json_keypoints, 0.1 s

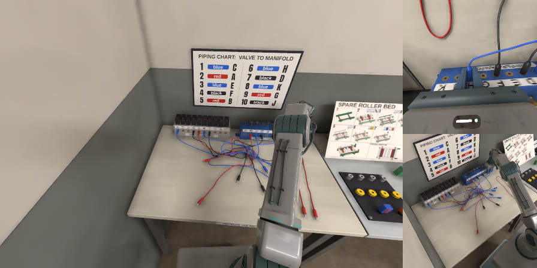R 702 -348 52, 21 -2 -98, 11 99 0, 12. Base. Camera 8 148 706, 75 -2 -66, -2 -100 0
{"arm": {"points": [677.7, -345.0, 169.1, 700.6, -363.7, 51.7, 704.0, -331.8, 51.7]}, "base": [0.0, 0.0, 0.000]}

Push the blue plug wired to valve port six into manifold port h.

{"arm": {"points": [676.3, -345.0, 169.0, 699.5, -357.6, 51.5, 701.5, -337.8, 51.5]}, "base": [-0.3, 0.0, 0.000]}
